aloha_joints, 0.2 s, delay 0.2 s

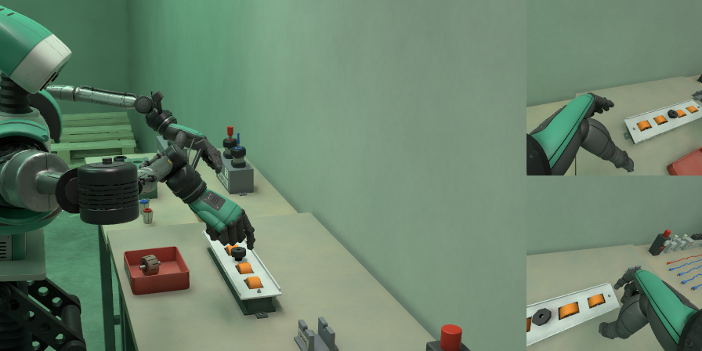R joints 112 65 -110 136 52 -79 127, 451 -174 158, 22 33 -92, 75 -66 -6, 47, tips 15 4 124, 15 89 126, 7 43 74, -10 40 66, -21 39 59. L joints 34 95 -35 120 113 -33 27, 458 254 192, 0 -64 -77, -100 2 -2, 96, tips 15 12 123, 21 -105 124, 4 -106 126, -13 -107 122, -27 -101 104. Torso joints 287. Base. Camera 89 -1733 796, 25 92 -30, 96 -26 1
[0.595, 1.662, -0.603, 2.088, 1.966, -0.580, 0.465, 1.00, 0.015, 0.012, 0.123, 0.021, -0.105, 0.124, 0.004, -0.106, 0.126, -0.013, -0.107, 0.122, -0.027, -0.101, 0.104, 1.959, 1.127, -1.920, 2.370, 0.906, -1.372, 2.210, 0.49, 0.015, 0.004, 0.124, 0.015, 0.089, 0.126, 0.007, 0.043, 0.074, -0.010, 0.040, 0.066, -0.021, 0.039, 0.059, 0.287, 0.000, 0.000, 0.000]

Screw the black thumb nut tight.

[0.594, 1.660, -0.602, 2.086, 1.964, -0.582, 0.465, 1.00, 0.015, 0.012, 0.123, 0.021, -0.105, 0.124, 0.004, -0.106, 0.126, -0.013, -0.107, 0.122, -0.028, -0.104, 0.103, 1.960, 1.658, -1.907, 2.487, 0.917, -0.989, 1.751, 0.49, 0.014, 0.004, 0.124, 0.016, 0.090, 0.125, 0.007, 0.043, 0.074, -0.010, 0.040, 0.065, -0.021, 0.039, 0.059, 0.287, 0.000, 0.000, 0.000]
